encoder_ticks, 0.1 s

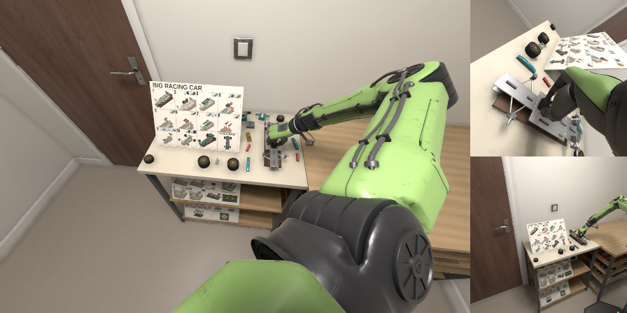R joints -50 100 85 20 56, 421 -516 76, 18 -20 -96, 73 69 0, 13, tips 15 26 124, 15 63 125, 7 45 63, -10 42 56. Torso joints 720. Base. Head -38 52. Camera 109 -47 668, 49 -38 -79, -61 -79 0
1476,3184,3010,2281,2689,13,15,26,124,15,63,125,7,45,63,-10,42,56,720,0,0,2048,1616,2640

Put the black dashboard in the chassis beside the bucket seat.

1473,3186,3005,2289,2694,0,17,47,118,18,45,119,7,45,63,-10,42,57,720,0,0,2048,1617,2640
